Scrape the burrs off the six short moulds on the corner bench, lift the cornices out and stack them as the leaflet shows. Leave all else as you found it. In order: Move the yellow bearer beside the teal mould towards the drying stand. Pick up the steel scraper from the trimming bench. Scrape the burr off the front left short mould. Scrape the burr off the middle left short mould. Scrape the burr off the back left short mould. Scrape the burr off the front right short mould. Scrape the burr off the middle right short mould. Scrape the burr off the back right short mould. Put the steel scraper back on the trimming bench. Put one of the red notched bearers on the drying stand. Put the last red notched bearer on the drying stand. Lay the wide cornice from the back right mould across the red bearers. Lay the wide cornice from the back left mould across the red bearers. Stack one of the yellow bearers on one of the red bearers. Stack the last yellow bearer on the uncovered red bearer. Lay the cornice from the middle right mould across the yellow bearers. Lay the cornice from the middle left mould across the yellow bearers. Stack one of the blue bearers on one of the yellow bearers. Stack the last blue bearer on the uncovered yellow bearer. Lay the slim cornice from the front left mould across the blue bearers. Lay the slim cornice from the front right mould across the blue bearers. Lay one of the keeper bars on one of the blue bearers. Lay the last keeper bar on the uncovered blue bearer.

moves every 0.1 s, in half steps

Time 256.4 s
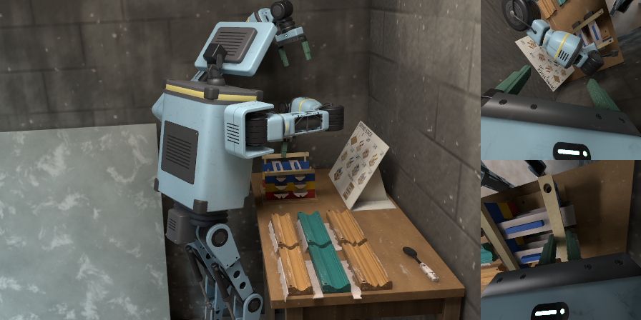C519 R539680793486599499497500600019e581621725 L555575774527596489431527567110e485562815

R500516500
hold
hold
hold
R500508500
R500514500
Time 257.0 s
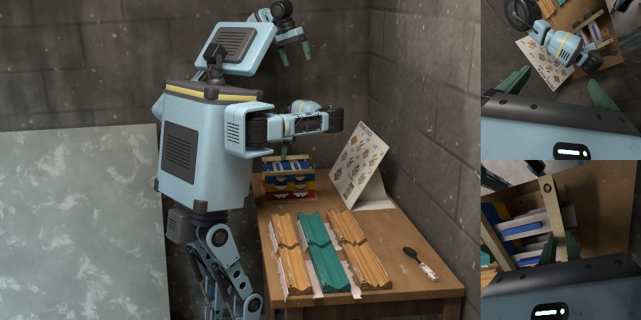C519 R539683793486599500497500600019e580623725 L555575774527596489431527567110e485562815

R500516500
R500514500500500500513
R500510500
hold
hold
